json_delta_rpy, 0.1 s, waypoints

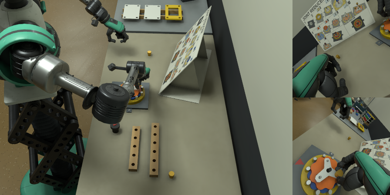R 410 -45 76, 0 2 -100, 43 90 2, 9, tips 11 34 123, 27 57 126, 6 58 125, -10 40 59, -21 40 54. L 396 258 100, 1 0 -100, -94 34 -1, 11, tips 17 -28 106, 17 -66 108, 6 -44 74, -10 -40 66, -21 -39 59. Base. Camera 141 -1041 1051, 21 67 -72, 95 -30 0

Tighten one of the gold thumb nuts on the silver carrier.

{"right": {"position": {"x": -0.4, "y": 0.2, "z": 0.4}, "rotation": {"roll": -0.1, "pitch": -0.5, "yaw": -25.0}, "grip": 0.00, "thumb": {"thumb_x": 8.7, "thumb_y": 29.3, "thumb_z": -13.2}, "index": {"index_x": -6.2, "index_y": -15.8, "index_z": -7.3}, "middle": {"middle_x": -0.4, "middle_y": -13.3, "middle_z": -6.7}, "ring": {"ring_x": -0.5, "ring_y": 1.4, "ring_z": -2.7}, "little": {"little_x": -0.2, "little_y": 1.5, "little_z": -2.7}}, "left": {"position": {"x": -0.5, "y": -0.2, "z": -0.2}, "rotation": {"roll": -0.1, "pitch": -0.1, "yaw": 0.5}, "thumb": {"thumb_x": 0.9, "thumb_y": 0.2, "thumb_z": 0.2}, "index": {"index_x": -0.1, "index_y": -0.2, "index_z": 0.8}, "middle": {"middle_x": 0.0, "middle_y": -0.2, "middle_z": -0.5}, "ring": {"ring_x": -0.1, "ring_y": 0.0, "ring_z": -0.2}, "little": {"little_x": -0.2, "little_y": 0.4, "little_z": 0.0}}, "base": {"forward": 0.2, "left": -0.1, "turn_left": 0.0}}
